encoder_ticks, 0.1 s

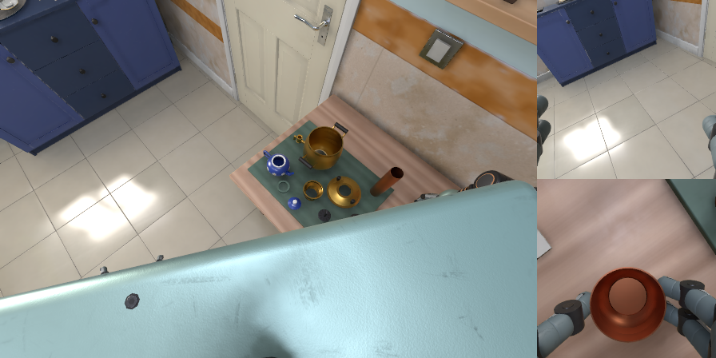R joints -32 58 68 88 -55 -32, 203 -583 75, 1 23 -97, 100 -5 0, 50, tips 0 -34 146, 12 33 147, -12 33 147. L joints -50 15 92 45 26 49, 250 373 104, 89 21 -42, 8 -95 -30, 126, tips 0 75 145, 12 -74 147, -12 -74 147. Torso joints 888. Base. Camera 108 -15 867, 40 -9 -91, -22 -98 0
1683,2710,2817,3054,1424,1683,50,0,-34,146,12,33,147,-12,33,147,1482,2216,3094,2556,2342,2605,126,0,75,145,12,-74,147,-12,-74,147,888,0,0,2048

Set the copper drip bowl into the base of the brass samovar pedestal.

1663,2720,2841,3063,1432,1689,35,0,-24,144,12,25,146,-12,24,146,1482,2216,3094,2556,2341,2605,126,0,75,145,12,-74,147,-12,-74,147,888,0,0,2048
